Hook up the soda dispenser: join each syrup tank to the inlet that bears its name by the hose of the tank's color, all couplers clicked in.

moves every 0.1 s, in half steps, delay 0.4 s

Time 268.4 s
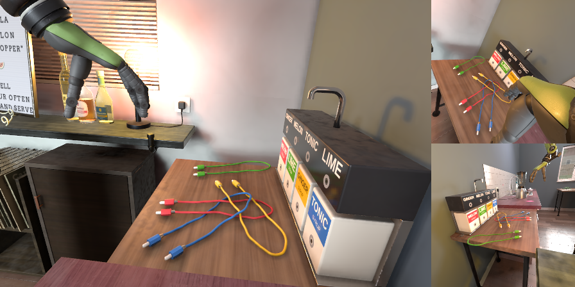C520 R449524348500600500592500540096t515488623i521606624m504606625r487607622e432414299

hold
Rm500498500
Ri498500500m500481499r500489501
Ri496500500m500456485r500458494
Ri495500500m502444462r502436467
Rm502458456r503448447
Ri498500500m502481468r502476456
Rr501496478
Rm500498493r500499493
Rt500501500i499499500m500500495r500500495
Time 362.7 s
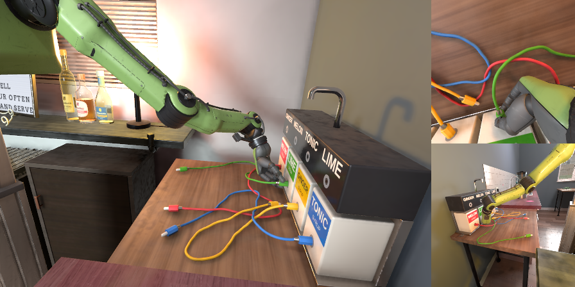C520 R552588404557528423502594535005t517534624i515562625m507545562r490543556e472530393

Rt499492500i500506500m500499506r500499505
Rt499495500i500503500m500500506r500500506
Rm499500506r500499506
R499498503502500499500m499500505
R495492515505500496500m500499504r500498504
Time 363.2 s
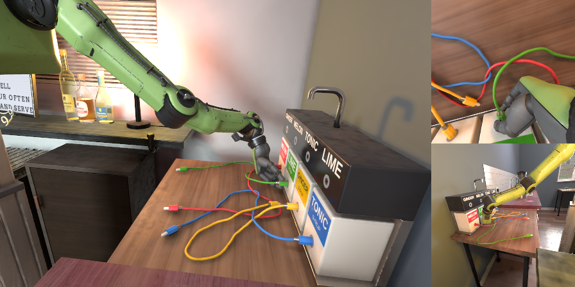C520 R551588404557527423502594535013t516528624i515567625m507545563r490542556e472530393

R490486525509498490500m500500502
R495488510513492478500m500500502
R501492485519488465500
R495496470526482462500
R484498470531476464500
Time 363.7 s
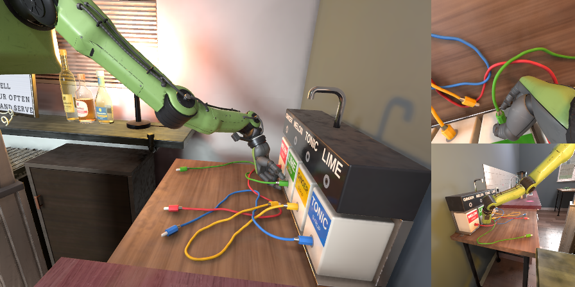C520 R551587406558528423504593537019t515523624i515570625m506544573r490540565e471531391

R472502477537468473500
R465502481537464486500
R461506483536462499500
R463510482534460511500
R471512481529464521500
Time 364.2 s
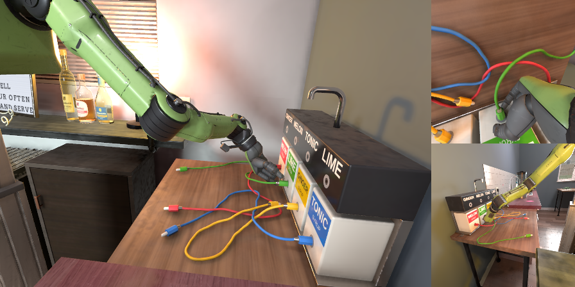C520 R549586403576524439521579558020t515523624i515572626m506544574r490540566e468528362

R480512482521468528500
R491506482515472533500
R502500482508476533500
R510492486503480531500
R515488488501484525500
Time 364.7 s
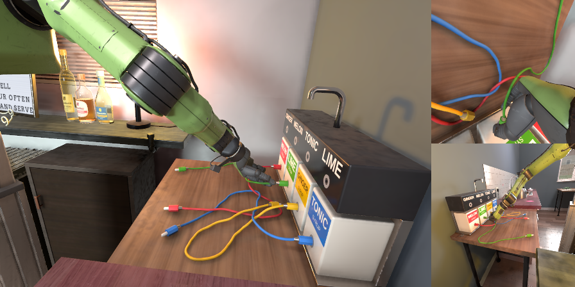C520 R541588400588542476495558582019t515523624i515570625m506544574r490540566e476503344

R519484493499488520500i499500500
R518486495498492516500
R510490498497496510500
Ri500498500
R502498499500500500500
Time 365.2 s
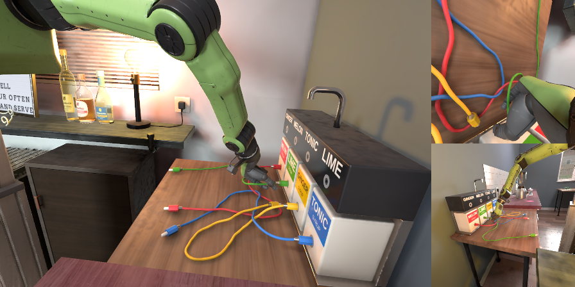C520 R542588397577564495465548581019t515523624i515571625m506544574r490540566e485485352

hold
hold
Ri500497499 B500500501
B500500511
Ri500497499 B500500527
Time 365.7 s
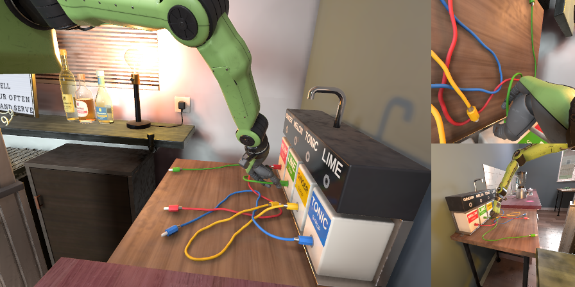C520 R543587397573568496460547579020t515523624i515572626m506544574r490540566e487482355

R501498504 B500500540
B500500538
Ri500501500 B500500523
Ri500501501
R500502494
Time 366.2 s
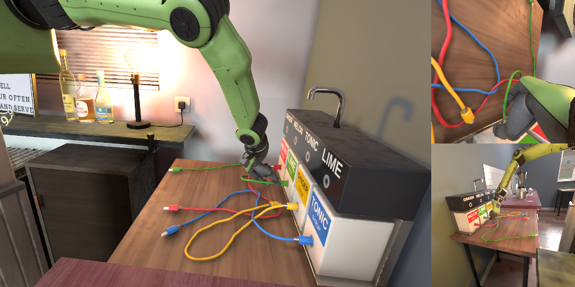C520 R543587402573568499458546578019t515523624i515569625m506544574r490540566e488482358

hold
hold
hold
hold
hold
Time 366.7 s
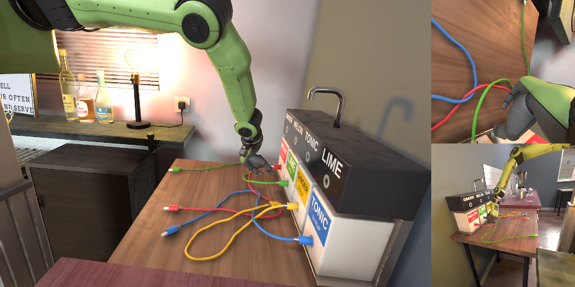C520 R542587416573568504452547575019t515523624i515570626m506544574r490540566e490482368

R498494507503496507500t500501500i500497500
R495488515505492518500t500503500i500496499
R487486511511488528500t500510498i501489497m500500498r500501498
R477488500515486533500t500502500i500496499m500499500r500501500
R466494479522484536500t500507499i501492499m500500498r500501498
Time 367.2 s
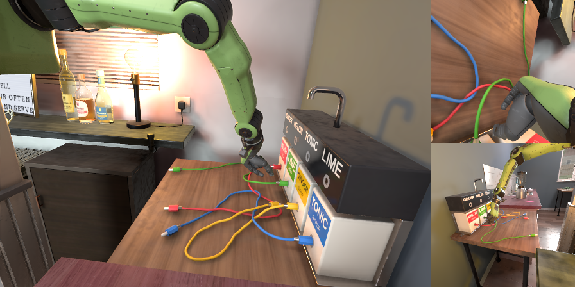C520 R542587415573568504453547575019t515523624i515570626m506544574r490540566e490482368

R458500458529486536500t500496501i499505502m500500501r500500501
R456510435536490533500i499505501
R462510423540498527500
R491506409533510519500
R521498404522520513500
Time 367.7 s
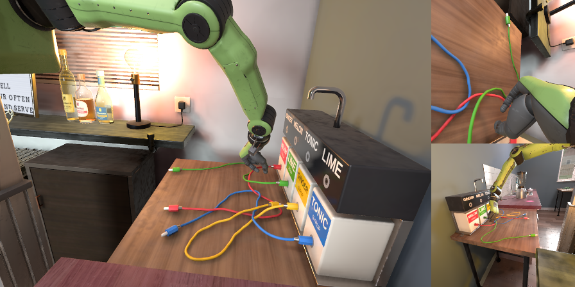C520 R536585416551583522434521572008t515530623i516561624m506543573r490541565e488485364

R543492415508526505500
R550492434498526501500
R545500455492524497500
R534510470491520493500
R518510487
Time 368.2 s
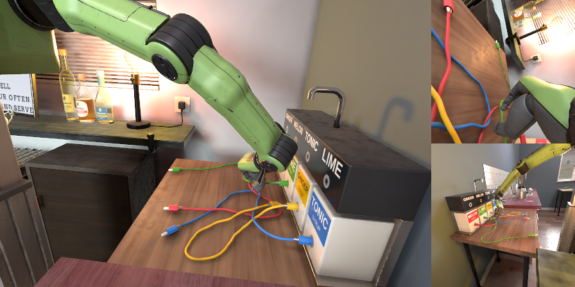C520 R532586397537583542437490577015t515526624i515567625m506544574r490541566e480499354

R507504495
hold
hold
R500500500
hold
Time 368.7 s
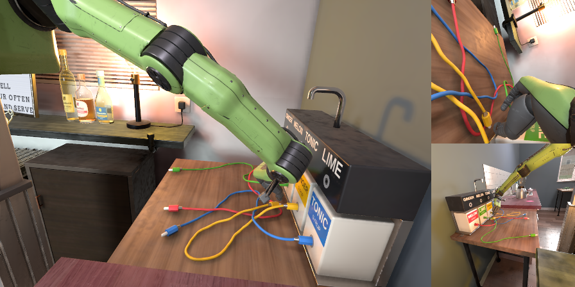C520 R542587385546583531451494587015t515526624i515567625m506544574r490541566e478502353

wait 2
R507502506499504498500
R514506510500506494500
R518512514498508490500
R519516516498510488500
R514522514498510488500
R507528508498510488500
R503532503498510490500
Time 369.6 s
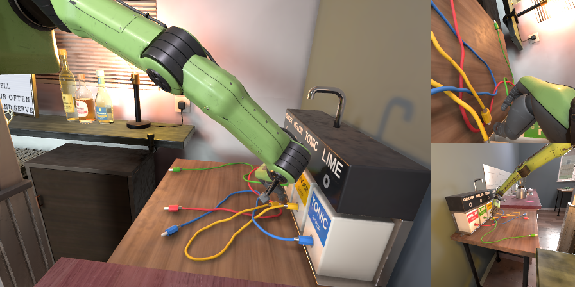C520 R544588386549582530454496589015t515526624i515567625m506544574r490541566e478503354

R498532501499510492500
R490522495501504497500
R483510489501498502500
R482500487500494504500
R480498488500494506500
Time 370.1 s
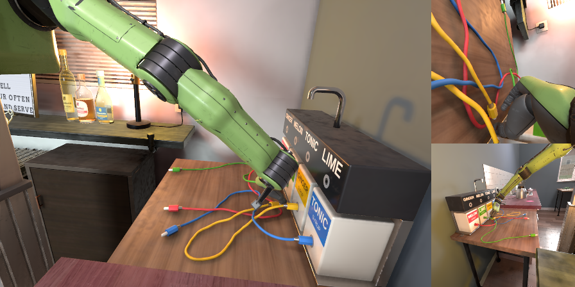C520 R547594388559577523462502592015t515526624i515567625m506544574r490541566e476507354

R484498491500494506500
R487500494
R494500496
hold
Rt501500500
